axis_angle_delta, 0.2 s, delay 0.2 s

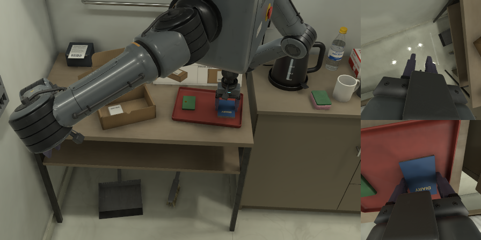R 61 -381 18, -1 0 -100, -96 -28 1, 75. L 456 288 247, 28 -5 -96, -17 -99 0, 28. Base. Camera -235 957 1202, 26 -68 -68, -93 -37 2

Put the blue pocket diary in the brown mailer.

right position: 0.0 0.0 3.6; rotation: -0.41 -0.49 -0.77 0.1; gripper: 6.8
left position: 0.0 0.0 0.0
base: 0.0 0.0 0.0
